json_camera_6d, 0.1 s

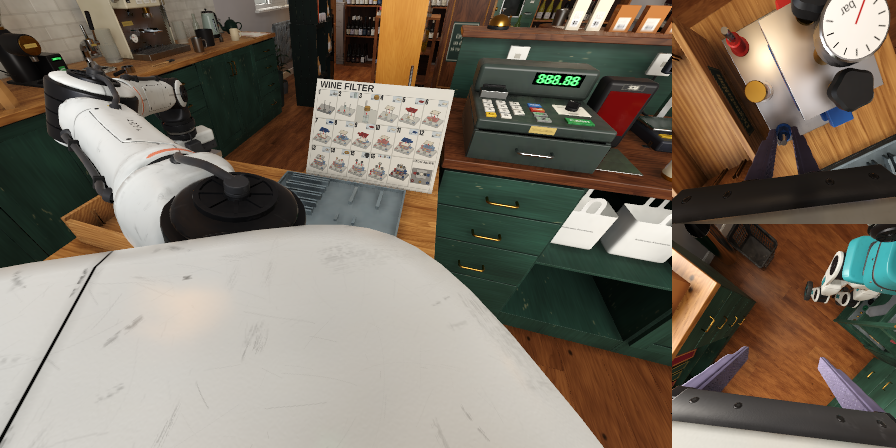R 375 349 -267, 0 75 66, -22 -65 73, 128. L -367 -89 777, 0 75 66, 61 -53 60, 27. Base. Head 77 41. Camera 506, 0 -75 -66
{"right": {"position": [0.375, 0.349, -0.267], "rotation": [-0.976, 0.143, -0.163, -0.217, -0.645, 0.733], "gripper": 0.128}, "left": {"position": [-0.367, -0.089, 0.777], "rotation": [-0.796, -0.404, 0.450, 0.605, -0.528, 0.596], "gripper": 0.027}, "base": [0.000, 0.000, 0.000], "head": [1.350, 0.721]}

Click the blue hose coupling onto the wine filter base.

{"right": {"position": [0.376, 0.350, -0.267], "rotation": [-0.976, 0.143, -0.163, -0.216, -0.646, 0.732], "gripper": 0.128}, "left": {"position": [-0.366, -0.090, 0.777], "rotation": [-0.796, -0.403, 0.453, 0.606, -0.528, 0.595], "gripper": 0.031}, "base": [0.000, 0.000, 0.000], "head": [1.350, 0.721]}
